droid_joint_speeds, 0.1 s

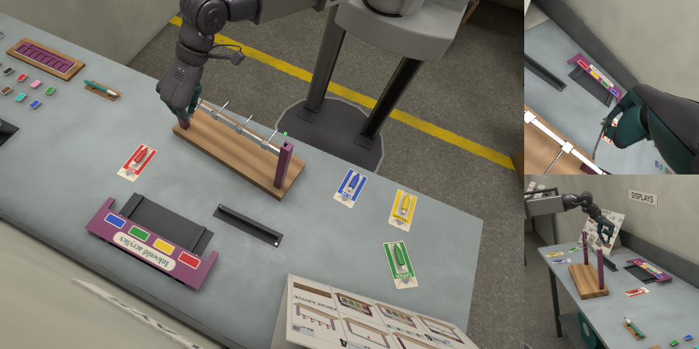R joints 24 97 149 5 -66 -25, 707 -265 239, -13 -13 -98, 99 -4 -12, 0, tips 15 40 120, 16 63 122, 7 32 70, -8 28 64, -17 31 56. Torso joints 699. Base. Camera 1036 83 820, -42 -19 -89, -49 87 5

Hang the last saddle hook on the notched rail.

[0.25, -0.01, -0.093, 0.11, -0.01, -0.21, 1.00, 0.000, 0.000, 0.000, 0.000, 0.000, 0.000, 0.000, 0.000, 0.000, 0.000, 0.000, 0.000, 0.000, 0.000, 0.000, 0.000, 0.000, 0.000, 0.00]
